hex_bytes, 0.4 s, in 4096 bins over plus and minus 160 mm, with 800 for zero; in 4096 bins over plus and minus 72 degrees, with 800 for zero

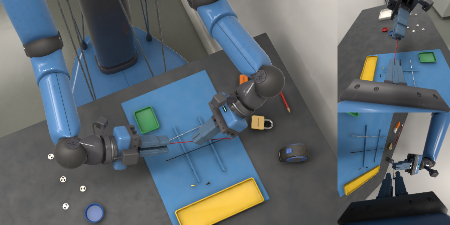R -11 1136 311, 92 34 18, 16 -76 62, 13. L 78 1159 333, -68 59 -44, -29 33 90, 1. Base. Camera 2153, 0 95 33, 100 0 0

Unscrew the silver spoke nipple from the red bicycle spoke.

7FF7FB8018067FCDBDDDA800800800800800800FFE800800800
